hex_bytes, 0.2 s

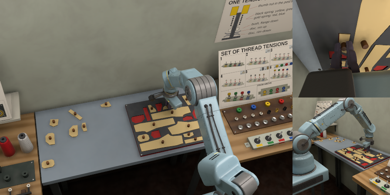R 174 1316 1021, 0 100 0, 53 0 -85, 10. Base. Camera 1343, 4 78 63, 100 -5 0

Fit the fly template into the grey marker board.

800802806800800800A6C800800800
